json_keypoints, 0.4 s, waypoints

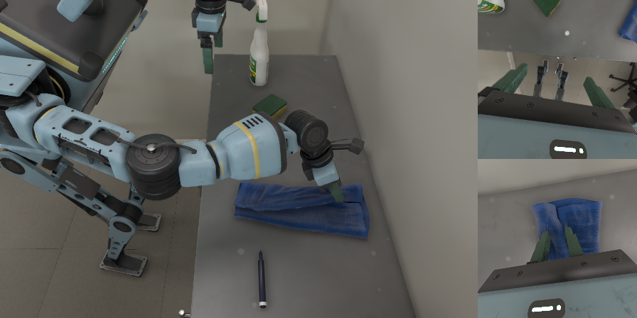R 769 -207 48, 48 -1 -88, 18 -98 11, 30. L 432 23 238, 0 0 -100, 0 -100 0, 110. Camera 614 -766 753, -10 66 -75, 99 15 1
{"right": {"points": [711.1, -205.9, 152.9, 764.4, -182.5, 44.9, 773.4, -231.8, 50.5]}, "left": {"points": [431.7, 22.6, 358.2, 431.8, -42.3, 238.1, 431.6, 87.7, 238.2]}}

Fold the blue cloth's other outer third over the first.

{"right": {"points": [694.0, -214.5, 145.5, 747.6, -191.2, 37.7, 756.6, -240.4, 43.2]}, "left": {"points": [431.7, 22.5, 358.1, 431.7, -42.4, 238.1, 431.5, 87.6, 238.2]}}
